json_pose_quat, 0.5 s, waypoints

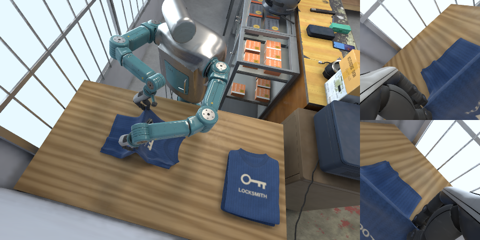R 450 48 183, -9 14 -99, 55 -82 -16, 3, tips 15 30 125, 21 48 125, 5 49 126. L 637 174 183, -9 13 -99, -55 82 16, 1, tips 14 -33 124, 21 -49 125, 3 -49 125. Base. Camera 749 537 1045, -38 -31 -87, -68 73 4
{"right": {"position": [0.450, 0.048, 0.183], "rotation": [0.079, -0.954, -0.288, 0.022], "gripper": 0.003, "thumb": [0.015, 0.030, 0.125], "index": [0.021, 0.048, 0.125], "middle": [0.005, 0.049, 0.126]}, "left": {"position": [0.637, 0.174, 0.183], "rotation": [0.024, 0.289, -0.954, -0.078], "gripper": 0.001, "thumb": [0.014, -0.033, 0.124], "index": [0.021, -0.049, 0.125], "middle": [0.003, -0.049, 0.125]}, "base": [0.000, 0.000, 0.000]}

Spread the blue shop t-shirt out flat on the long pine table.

{"right": {"position": [0.448, 0.053, 0.203], "rotation": [0.081, -0.951, -0.296, 0.026], "gripper": 0.000, "thumb": [0.020, 0.073, 0.104], "index": [0.017, 0.022, 0.109], "middle": [0.005, 0.033, 0.117]}, "left": {"position": [0.633, 0.182, 0.202], "rotation": [0.029, 0.296, -0.951, -0.082], "gripper": 0.000, "thumb": [0.021, -0.074, 0.103], "index": [0.017, -0.022, 0.110], "middle": [0.005, -0.036, 0.118]}}
